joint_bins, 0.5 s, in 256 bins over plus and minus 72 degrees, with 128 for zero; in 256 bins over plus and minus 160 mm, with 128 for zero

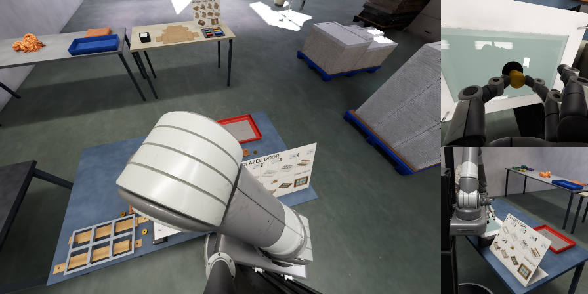R joints -91 28 -12 126 -18 44 138, 169 360 932, 13 -22 -97, 43 -87 25, 25, tips 0 -20 173, 30 94 176, 0 28 180, -30 95 176. Torso joints 824. Base. Head 11 57. Camera 9 169 1680, 53 11 -84, 19 -98 0

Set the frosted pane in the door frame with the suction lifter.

119 141 125 110 115 159 128 16 128 124 131 128 128 128 128 128 127 128 128 128 128 128 128 128 128 128
